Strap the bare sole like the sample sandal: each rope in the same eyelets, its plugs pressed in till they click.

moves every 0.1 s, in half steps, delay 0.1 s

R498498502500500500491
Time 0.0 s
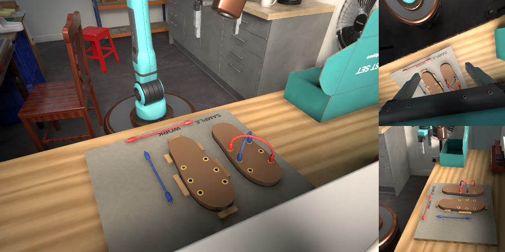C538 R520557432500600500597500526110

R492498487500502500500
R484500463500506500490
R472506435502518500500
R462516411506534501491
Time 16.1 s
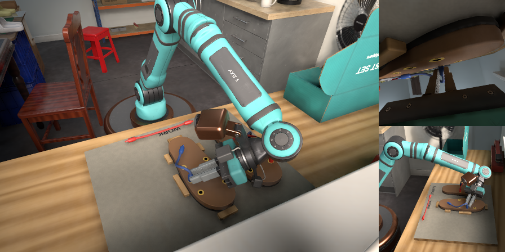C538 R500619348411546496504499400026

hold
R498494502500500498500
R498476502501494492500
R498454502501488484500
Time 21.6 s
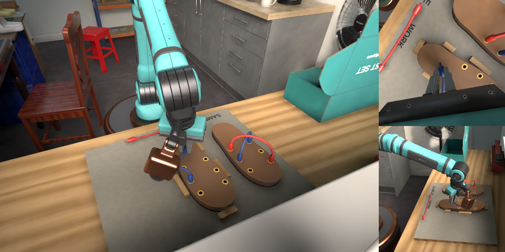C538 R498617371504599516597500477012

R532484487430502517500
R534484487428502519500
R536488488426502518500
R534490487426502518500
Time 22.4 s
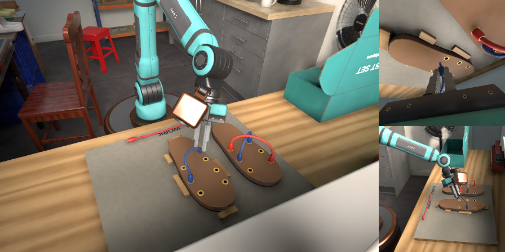C538 R508614367484581443597501475012

R517500497454500511500
R512502498460500510500
R508502499468500509500
R504504501475500506500
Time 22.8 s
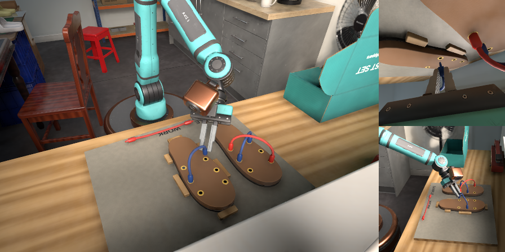C538 R510614367480562424597500474012

R502502500483500503500
R500502500
hold
hold
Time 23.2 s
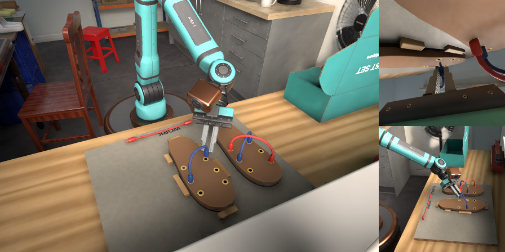C538 R511615366479555419597500474012

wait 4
R496496501
hold
hold
hold
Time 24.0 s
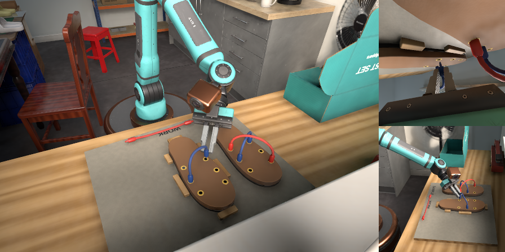C538 R511615366479554419597500474012

hold
R500502502
R500508502
R500514502
R498514502
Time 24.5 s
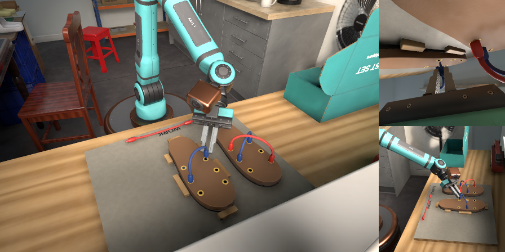C538 R511616366479554419597500474012

R499510506
R501506508
R501508508
R501512506
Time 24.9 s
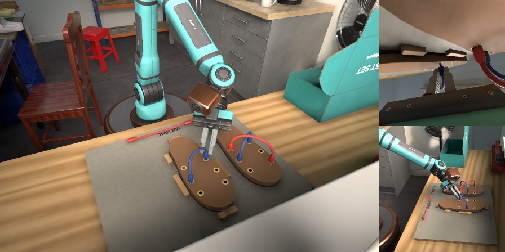C538 R511618367478553418597500474012

R500514502
R498516500
R498518498
R498520498
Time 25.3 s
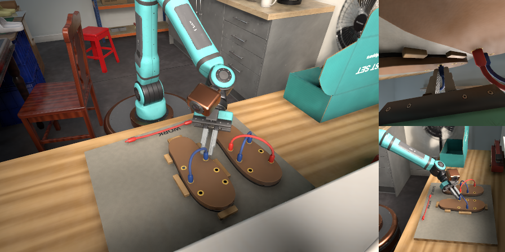C538 R511619367478553418597500474012

hold
hold
R500504502
R499498504
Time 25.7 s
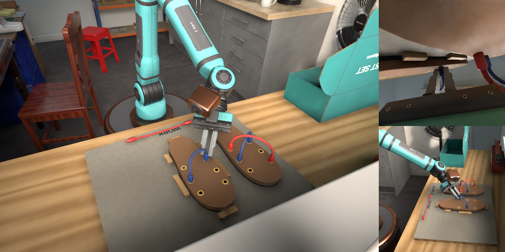C538 R511620367478553418597500474012

R499494504
R499492504
hold
hold
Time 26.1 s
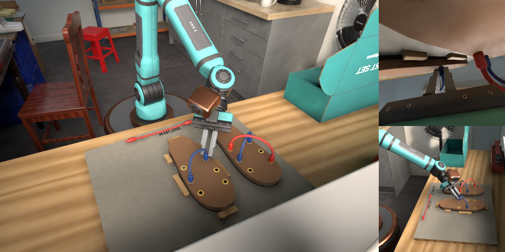C538 R511620367479554419597500474012

hold
hold
R500498500
R500502500500500500514
hold
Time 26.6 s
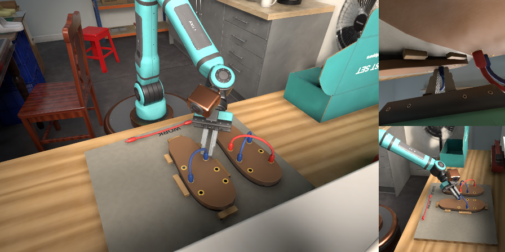C538 R511619367479554419597500474024

hold
hold
R497496504502502500500
R497490520509506497500
R496484536519514493500
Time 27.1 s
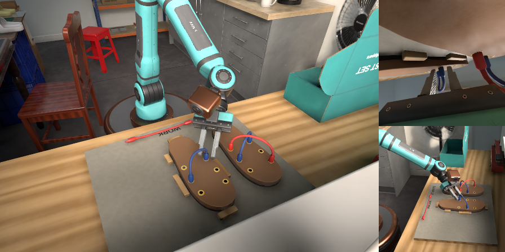C538 R511620367478555419597500474026

R494482552534522487500
R492484562545528483500
R487488571554534476500
R483488580557536473500
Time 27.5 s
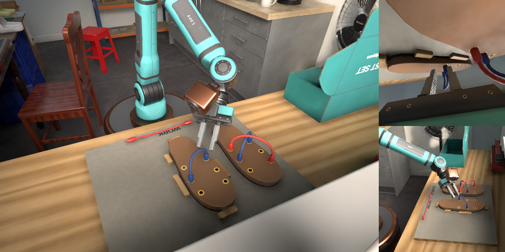C538 R510618375473570434593500462026

R478490588560540467500
R475492591561540463500
R473496593559540459500
R471496593556540456500
